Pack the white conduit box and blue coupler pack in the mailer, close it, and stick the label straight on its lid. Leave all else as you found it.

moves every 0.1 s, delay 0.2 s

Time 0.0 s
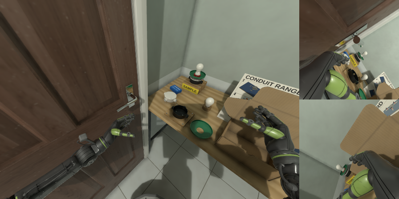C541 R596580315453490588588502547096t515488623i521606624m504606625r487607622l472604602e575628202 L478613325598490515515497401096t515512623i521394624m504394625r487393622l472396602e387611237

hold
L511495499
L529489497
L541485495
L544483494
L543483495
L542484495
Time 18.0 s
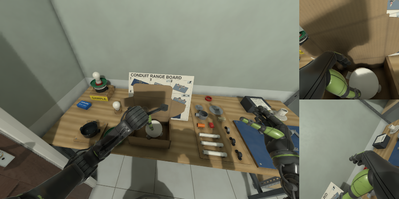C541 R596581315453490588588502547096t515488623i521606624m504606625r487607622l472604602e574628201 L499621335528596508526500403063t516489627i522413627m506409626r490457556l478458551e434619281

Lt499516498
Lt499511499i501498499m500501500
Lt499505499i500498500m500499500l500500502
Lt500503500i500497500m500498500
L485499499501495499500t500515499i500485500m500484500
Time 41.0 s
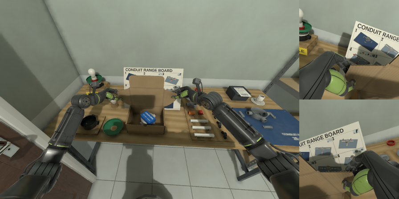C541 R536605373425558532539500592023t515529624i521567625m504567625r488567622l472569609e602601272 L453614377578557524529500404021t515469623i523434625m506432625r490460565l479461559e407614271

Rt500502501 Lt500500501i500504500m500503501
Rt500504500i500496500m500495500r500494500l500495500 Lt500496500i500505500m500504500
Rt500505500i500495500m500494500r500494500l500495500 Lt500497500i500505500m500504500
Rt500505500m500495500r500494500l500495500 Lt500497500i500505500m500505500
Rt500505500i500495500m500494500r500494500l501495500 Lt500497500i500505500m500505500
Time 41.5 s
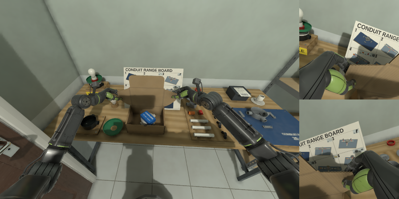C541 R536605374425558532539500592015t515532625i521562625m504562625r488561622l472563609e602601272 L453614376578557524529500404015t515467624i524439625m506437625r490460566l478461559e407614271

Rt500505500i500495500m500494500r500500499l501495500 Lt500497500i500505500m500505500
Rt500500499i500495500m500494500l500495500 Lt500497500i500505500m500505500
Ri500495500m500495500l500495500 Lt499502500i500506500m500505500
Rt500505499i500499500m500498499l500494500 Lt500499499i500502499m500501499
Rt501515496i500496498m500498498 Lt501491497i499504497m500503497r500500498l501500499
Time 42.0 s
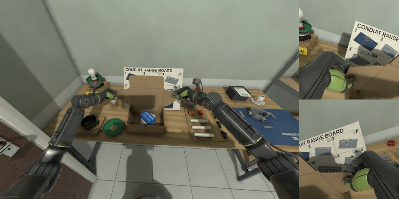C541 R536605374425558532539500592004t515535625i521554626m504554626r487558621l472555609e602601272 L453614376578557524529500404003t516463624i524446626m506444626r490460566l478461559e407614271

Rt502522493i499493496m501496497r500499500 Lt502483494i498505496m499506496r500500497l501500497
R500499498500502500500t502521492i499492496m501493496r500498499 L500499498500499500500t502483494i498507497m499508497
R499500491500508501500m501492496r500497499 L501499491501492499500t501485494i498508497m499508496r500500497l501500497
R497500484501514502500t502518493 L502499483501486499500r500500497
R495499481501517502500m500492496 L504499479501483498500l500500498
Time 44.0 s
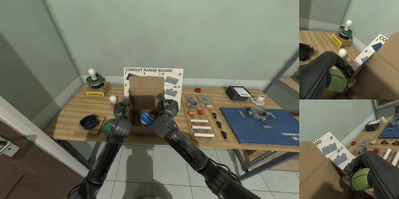C541 R519606358468545583593498537001t518540624i522557625m504554625r488556621l472550609e564623269 L470614359540547579589502454002t518462624i523444626m506447624r489457556l478459551e439633254

R490513486509497500500t497516494r500499500 L510514491508503499500
R492515486510496500500 L508515490509504499500
R493516487509496500500 L506516491509507500500
R495518488508496500500 L504517493508510501500t496484494
R498518489508496500500 L501518494508512501500
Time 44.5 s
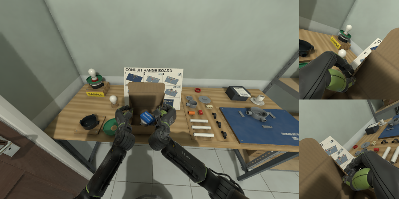C541 R517611353469531590593491535002t517540624i522559626m504555626r488555621l472550609e565627262 L471619355540533586589509455003t517462624i523442626m506445625r489457556l478459551e437635245

R502518489507496499500t498512496i499488496m501493497r500499500 L498518494507511502500
R506517491506495499500t500504499i499496499m500498499 L495517495505502500500e494499486
R510514494504494499500t501498500i500502500m500502500r500501500l500501500 L494515496503493497500e509502490
R509509496502495499500t502497500i500504500m500504500r500504500l500504500 L497511497502490496500t499486494i497516493e511502497
R505505498501497499500t501494500i500506500m500506500r500507500l500505500 L497508499500492497500e507501501
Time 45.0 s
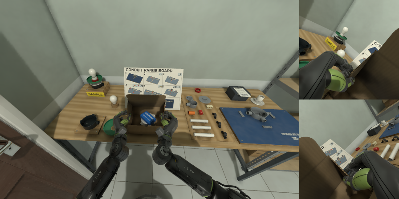C541 R519619347466518592592485536002t515540624i522558626m504555626r488554621l472550609e573630253 L468626352545520587586516452001t515461624i523443626m506446625r489457556l478459551e430635235

Rt499493500m500507500r500506500l500513500 L496506500499496499500e502500501
Rt498494499i499502499m500505499r500504500 Lt499484494i499512496m500502499
Rt497496499i499499499m500502499
Rt498499500l500503500
Rt499501500r499501500
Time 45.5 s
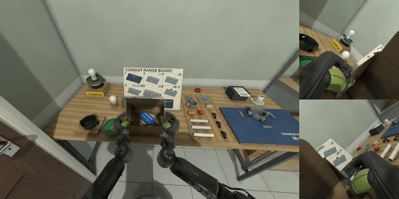C541 R521621346463517591590483539018t516530624i521564625m504563626r488562621l472563609e577629251 L466627351537517591591513461000t515462624i523447625m506448624r489457556l478459551e433635234

hold
R504496492499498498500t500493500i500509500m500509500r500510500l500509500 Lt499475488i496515493m499505497
R513491478496495494500e528493490 L499504500t499473487i496516492
R520487477493492491500t500493500e540486491 L500505500t499471486i495517492m500506497
R523484491491491490500t500498500e541480499 L500506500i494516493m500505499
R521482504490490489500t500499500
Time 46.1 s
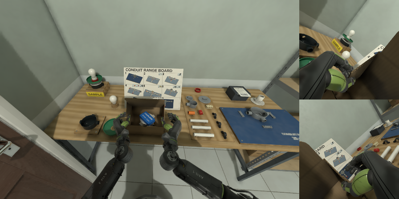C541 R523619342461521590588481543032t515523625i521569625m504569625r488570621l472571609e583628249 L466628351537517591591513461000t517462624i526448625m505450622r489457556l478459551e434635233

R519481509490489489500t500501500 Lm500503499
R515479511491489489500t500493500i500508500m500508500r500508500l500508500
R510477513491489488500
R504474516490489488500
R498472519490489489500l500502500e511469534 Li491516492
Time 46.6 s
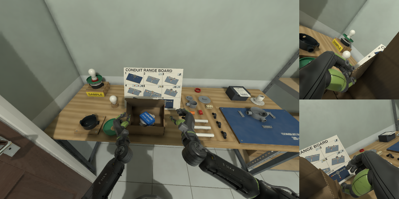C541 R534611342452545576574474562038t515521624i521573625m504573625r488574621l472575609e602615253 L466628351537518591591513461000t518462624i528448625m506450623r490457556l478459551e433635234

R494470520490489489500e505468537
R492469521490489488500e499469537 Li491517491m499502499
R490469521490489488500e494469537
R488470520490489489500e490469536
R483473518490490489500e485471535
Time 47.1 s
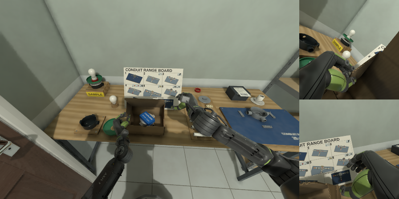C541 R533596352451567555553473580050t515514624i521580625m504580625r488580621l472582609e606598271 L466628351537518591591513461000t518462624i527448625m506450623r489457556l478459551e433635234

R475477515491490489500e477473535
R465484509491490489500e470477534
R456490504491490490500e463479533 Lt497470485
R450493501492490490500
R447495500492491490500
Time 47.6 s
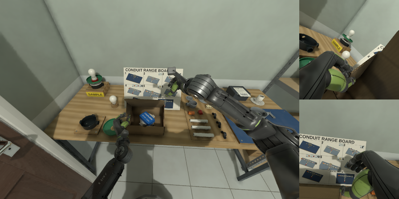C541 R522584359459585533531480593050t515514624i521580625m504580625r488580621l472582609e596583290 L466628351537517591591514460000t517462624i523448625m505450623r489457556l478459551e433635233

R445496499491491489500
R444496499492490490500
R453499495493492492500
R468505488495495494500
R483510482500497497500e491501501
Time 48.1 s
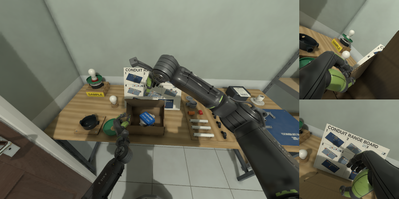C541 R494582359472595511511492599050t515514624i521580625m504580625r488580621l472582609e570572304 L466628351537517591591514460000t516462624i523448625m505450623r489457556l478459551e433635233

R493513477506499499500 Lt497470485
R499514478509500500500 Lt496470485
R500515481508500500500 L500505500m501502499
R500517486507500499500
R499519491508500499500t500496500
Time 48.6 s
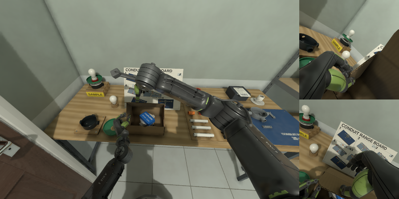C541 R485587351478597511506490599048t514516624i521580625m504580625r488580621l472582609e564574305 L466628351537517591591514460000t515462624i523448625m505450623r489456556l478459551e433635233

R499519494509500500500t500495500 Lm500501500
R500519497509500500500
R500518500508500500500t500496501
R500518504507500499500
R501518506505500500500e504507497
